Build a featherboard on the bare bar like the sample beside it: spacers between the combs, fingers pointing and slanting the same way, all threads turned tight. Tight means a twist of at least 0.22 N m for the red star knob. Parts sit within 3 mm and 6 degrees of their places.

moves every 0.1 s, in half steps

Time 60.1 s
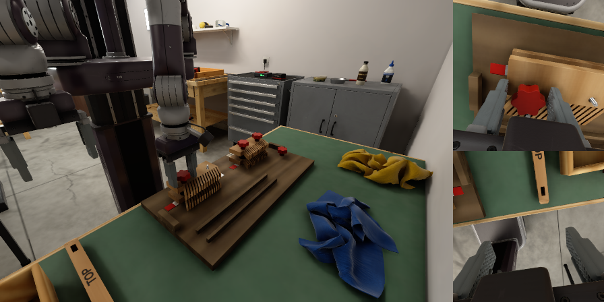C527 R419554332500600500434501425094e412429347 L468583359501600500559499581053e463465392

L501498503501382498500
L501498503501382498500
L499498502499382497500
L499498502499382497500
L498498504499382497500
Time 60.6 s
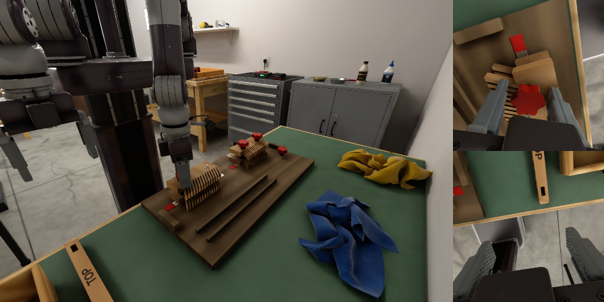C527 R419554332500600500434501425094e412429347 L468583359501600501454500589053e463465392

L501498503499382497500
L501498503498382499500
L499498502498382499500
L499498502499382497500
L499498502499382497500
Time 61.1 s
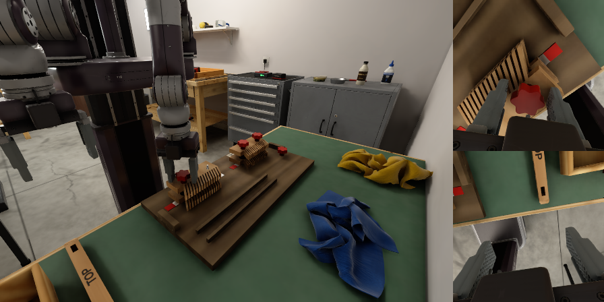C527 R419554332500600500434501425094e412429347 L468583359501600501400501510053e463465392

L499498502498382499500
L501498503498382499500
L501498503499380497500
L499498502499382497500
L499498502498382499500
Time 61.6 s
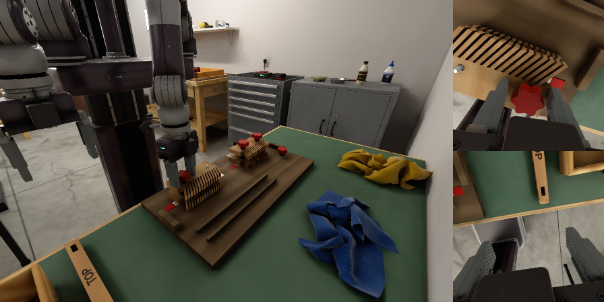C527 R419554332500600500434501425094e412429347 L468583359501600501457501410053e463465392

L500498504498382499500
L500500504499382497500
L499500502499382497500
L499498502498382499500
L499498502498390499460
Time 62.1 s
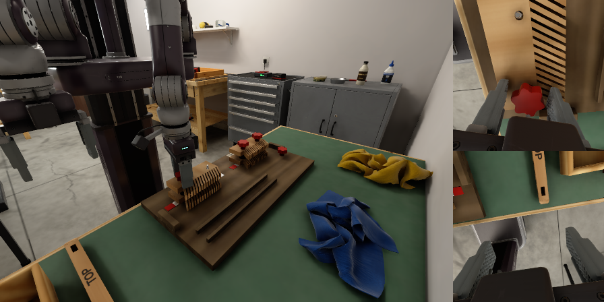C527 R419554332500600500434501425094e412429347 L468583359501600501561500421053e463465393

L501498503501430498460
L501498503500482500460
L499498502500542500490
L499498502500586500490
L498498504499606502490
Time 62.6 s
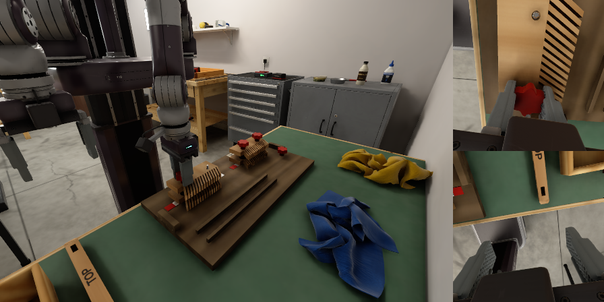C527 R419554332500600500434501425094e412429347 L468583359501600501560500420034e463465393

L498498504501612503500
L498498504501610503500
L498498504503610503500
L498498504503610503500
L498498504503610503500
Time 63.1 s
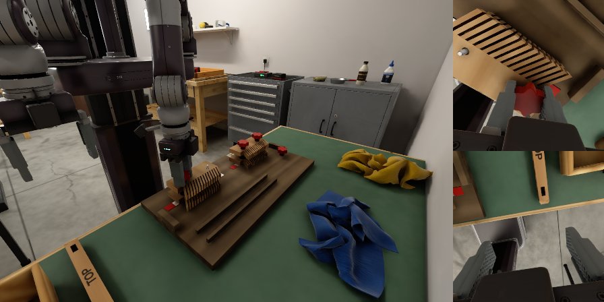C527 R419554332500600500434501425094e412429347 L468583359501600500462500407034e463465393

L498498504504610502500
L498498504504610502500
L498498505504610502500
L499498506504610502500
Re499500502 L499498506504610500500e500500491
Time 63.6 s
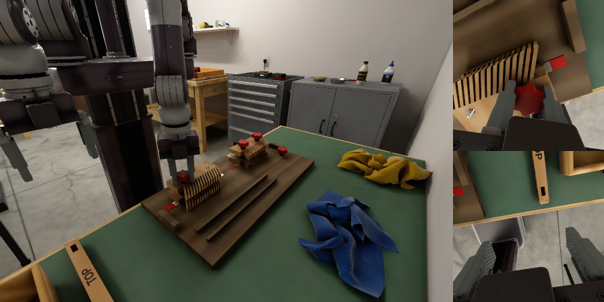C527 R419554332500600500434501425094e412429347 L468583359500600499401500485034e464465393

L499498506504610500500
L498498504504610500500
L498498504504610500500
L498498504503610499500
L500498504503610499500
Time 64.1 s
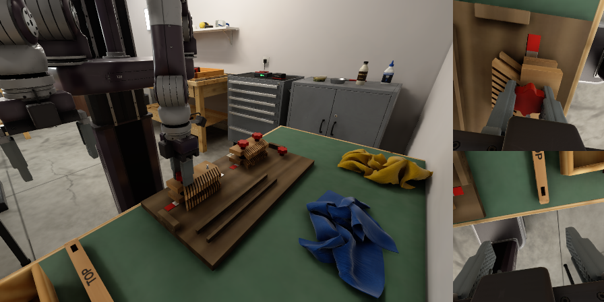C527 R419554332500600500434501425094e412429348 L468583359500600500428500570034e464464392

L500498504504612500500
L500498504504610500500
L500498504503610499500
L499498506503604499500
L500498504503568499500
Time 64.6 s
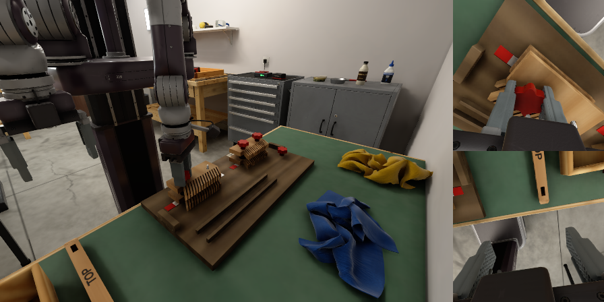C527 R419554332500600500434501425094e412429348 L468583359500600499529501596034e464464392

hold
hold
L500498504503506499500
hold
hold
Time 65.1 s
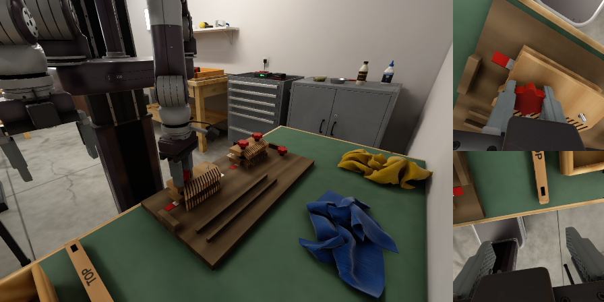C527 R419554332500600500434501425094e412429348 L468583359500600499539501592034e464464392

L500498504503504499523
hold
hold
L499498502
L499494502
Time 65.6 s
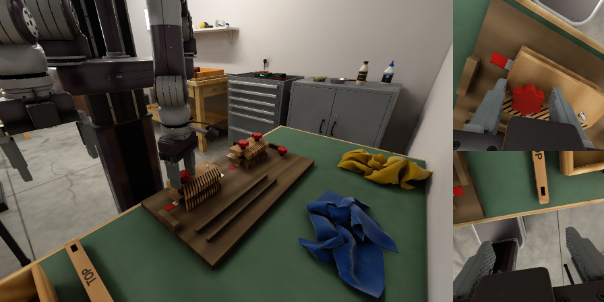C527 R419554332500600500434501425094e412429348 L468583359500600501541499591057e464465392

L499476502
L503456503
L514446513501490498500
L531446527501478498490
L560464547500462500500
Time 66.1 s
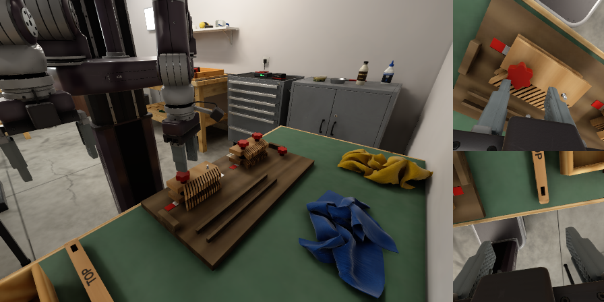C527 R419554332500600501434501425094e412429348 L473572363501600500530499595047e465455396

L587484566500446500500
L600496576500438500500
L604498580500434500500
L602498579501434498500
L602498581501434498500
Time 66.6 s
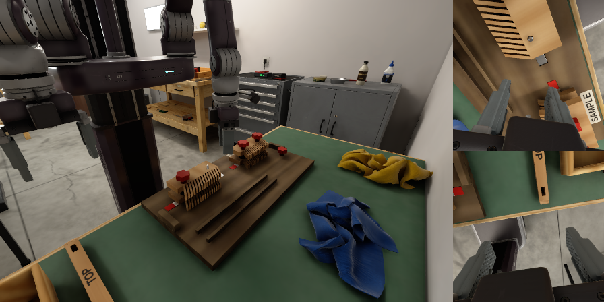C527 R419554332500600501434501425094e412429348 L497571381500600500479500598047e484450406

L604498580501434498500
L604498580501434498500
L605498578502434496500
L604498580502434496500
L602498579501434498500
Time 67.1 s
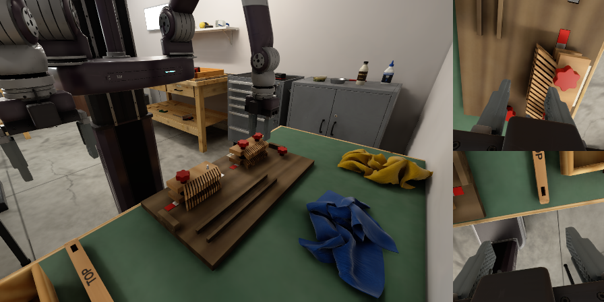C527 R419554332500600500434501425094e412429348 L528570404500600500422500563047e503450421

L603500577501436498500
L600506574501438498500
L589516569501444498500
L562542548502460496500
L532566526503478497500
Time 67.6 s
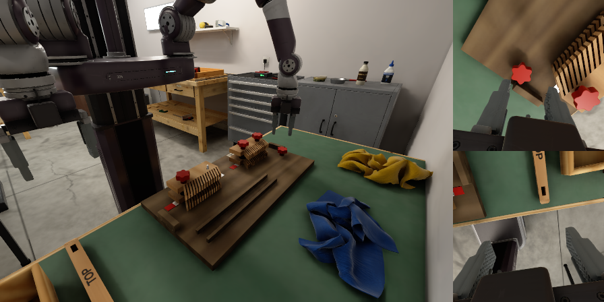C527 R419554332500600500434500425094e411429348 L550577420500600500402500521047e517457434

L513564510
L505548504501498498500
L500526500
hold
L497500501
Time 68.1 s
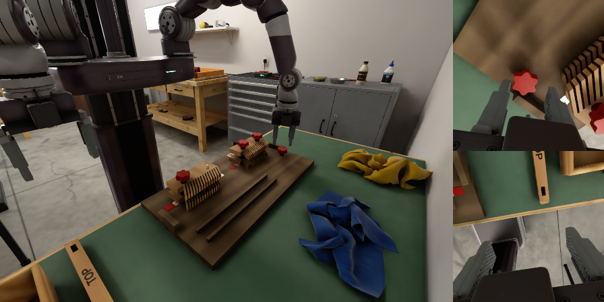C527 R419554332500600500434500425094e412429348 L551586420501600501402500519047e521467434

hold
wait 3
L498498499
hold
hold
hold
